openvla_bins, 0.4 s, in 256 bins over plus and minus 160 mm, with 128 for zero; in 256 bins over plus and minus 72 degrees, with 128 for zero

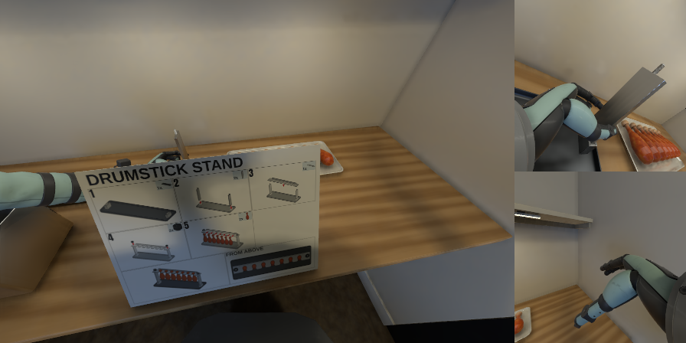R 482 -40 182, -31 -9 95, 73 -66 18, 81, tips 13 -10 103, 18 89 104, 3 90 105. L -244 -41 573, 98 -6 21, 20 63 -75, 22, tips 14 -14 104, 14 -61 105, 5 -37 53. Base. Head 0 38. Camera 1346, 0 -69 -73

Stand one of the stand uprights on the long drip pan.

128 128 128 128 128 128 255 128 128 128 128 128 128 128 128 128 127 131 132 127 122 133 25 128 128 128 128 128 128 128 128 128 128 128 128 128 128
